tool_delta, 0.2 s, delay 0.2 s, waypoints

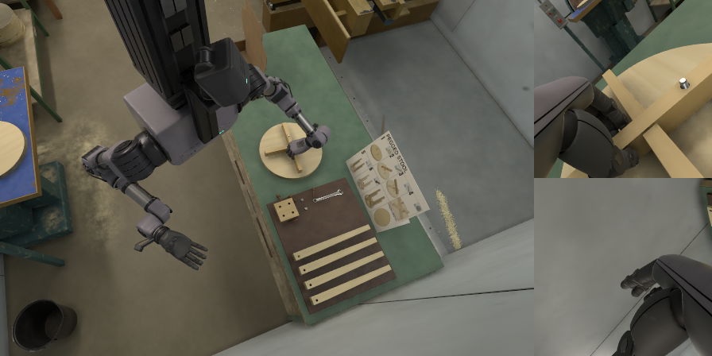R -209 1035 177, 49 -83 -28, 68 56 -47, 96, tips 15 -12 123, 26 105 124, 5 106 125, -16 106 122, -40 102 103. L 226 1488 807, -4 100 3, 99 4 13, 14, tips 15 -33 124, 22 -63 125, 5 -61 125, -12 -59 121, -31 -59 109. Base. Camera 2409, 5 92 40, 100 -5 0

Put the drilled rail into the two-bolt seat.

R500500501t500500500r500500500 L500500504499501501486t502475490i499516494m500509496r500503499l500500500 B500500500
